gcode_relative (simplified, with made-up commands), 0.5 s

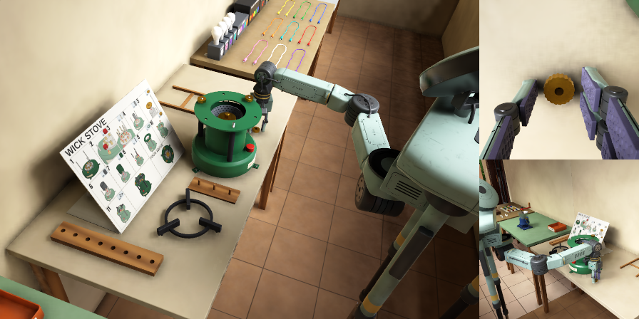R 774 -252 24, 0 0 -100, 75 66 0, 43. Base. Camera 175 835 959, 38 -63 -67, -80 -59 10

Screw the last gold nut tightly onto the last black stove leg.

G91 G1 X0.0 Y0.0 Z0.0 A0.0 B0.0 C0.0 S0.4
